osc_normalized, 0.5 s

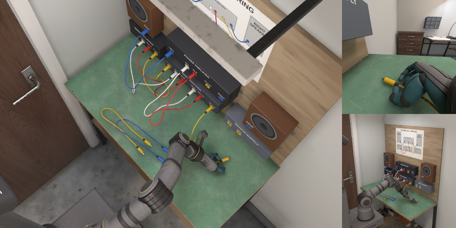R 613 -59 -1, 65 -21 -73, -30 -95 0, 9, tips 15 24 90, 15 55 91, 5 37 62. Base. Camera 158 -264 1593, 26 29 -92, 74 -67 0

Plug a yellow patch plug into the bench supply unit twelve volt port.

[0.002, -0.001, -0.001, 0.000, 0.000, 0.000, 0.93, 0.001, 0.024, 0.000, 0.007, -0.039, -0.002, 0.000, 0.000, 0.000, 0.000, 0.000, 0.000]
